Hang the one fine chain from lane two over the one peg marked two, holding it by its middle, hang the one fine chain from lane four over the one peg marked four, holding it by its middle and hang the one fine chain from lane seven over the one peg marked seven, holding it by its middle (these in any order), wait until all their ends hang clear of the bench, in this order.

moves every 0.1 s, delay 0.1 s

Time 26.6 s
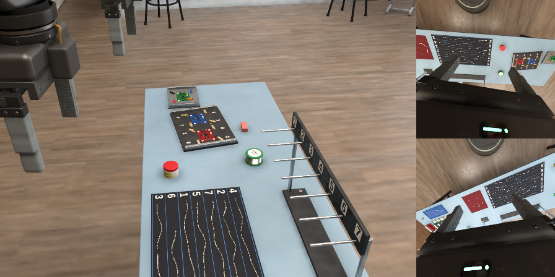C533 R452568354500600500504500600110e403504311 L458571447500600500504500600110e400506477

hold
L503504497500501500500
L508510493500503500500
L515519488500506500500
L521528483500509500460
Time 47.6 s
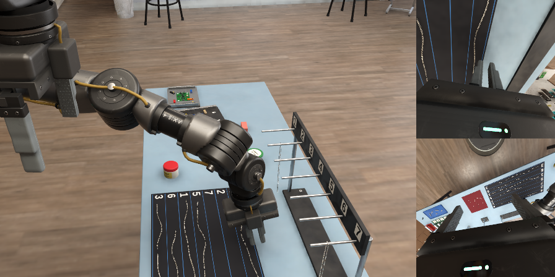C533 R452568354500600500504500600110e403504311 L527677413521598503597479512013e455594429

L498516499
L500511500
L499506500
hold
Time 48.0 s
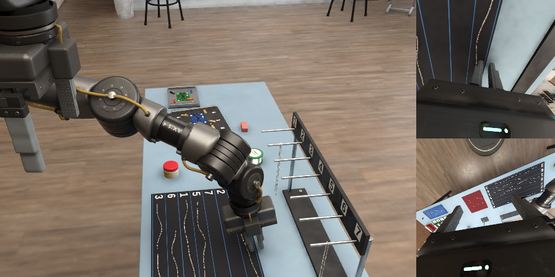C533 R452568354500600500504500600110e403504311 L526683413521598503597479512013e454598428

hold
hold
L495503500
L490502499
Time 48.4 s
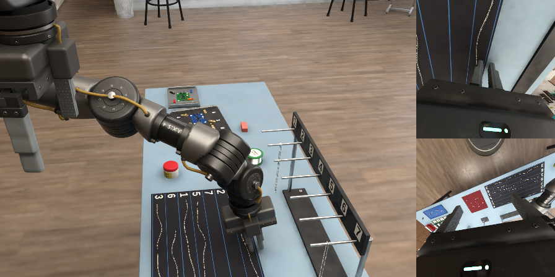C533 R452568354500600500504500600110e403504311 L526683413521598503597479512013e454598428

L484502498
L481502498
L481502498
L484501498
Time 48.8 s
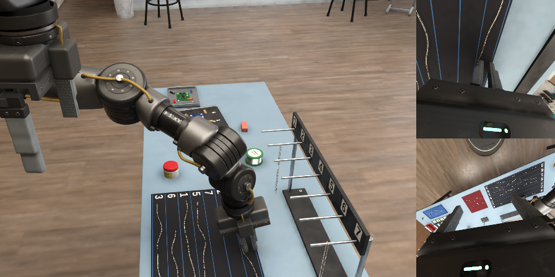C533 R452568354500600500504500600110e403504311 L522683412522598503597478512012e456594438

L489499498499501505500
L493495499499501508500
L493491499499500511500
L490490499499500513500e496501467
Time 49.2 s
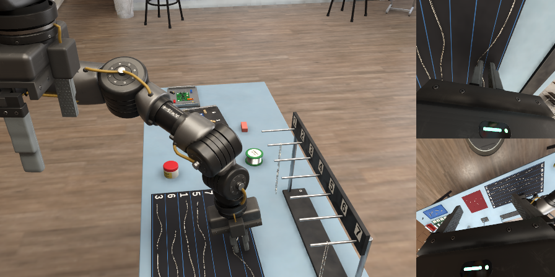C533 R452568354500600500504500600110e403504311 L517682412516599502598484511013e456593440

L490493498499500512500e495503467
Re499500500 L493495498499500508500e496505475
Le497504487
hold
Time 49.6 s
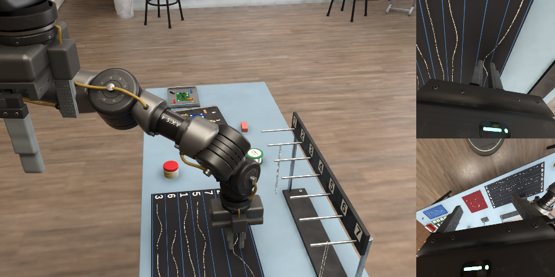C533 R452568354500600500504500600110e402505312 L514679411501600500599499511013e455594428

hold
hold
hold
L498506500
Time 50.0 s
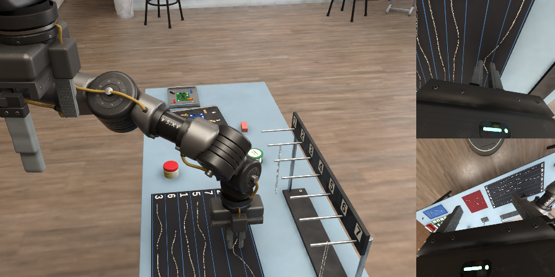C533 R452568354500600500504500600110e402505312 L513679411500600500599500512013e454594427

L498513499
L498514499
L499510499
L500505500
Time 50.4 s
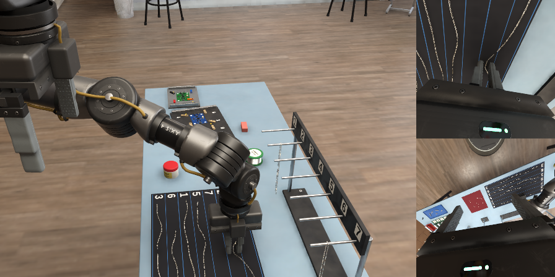C533 R452568354500600500504500600110e402505312 L513683411500600500599500512013e454597427

hold
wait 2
L500503500500500500487
hold
hold
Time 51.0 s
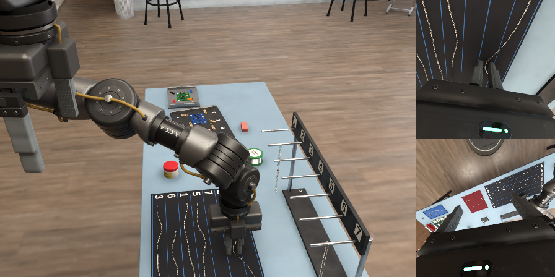C533 R452568354500600500504500600110e403505312 L513684411500600500599500512013e454597426

hold
hold
hold
L500498500
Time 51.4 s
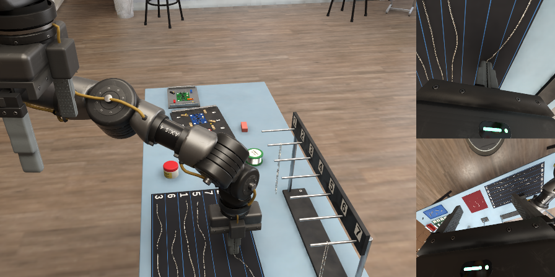C533 R452568354500600500504500600110e402505312 L513684411500600500599500512000e454597426

L500489500
L500477501500500499500
L500465501500501496500
L500455500500503493500
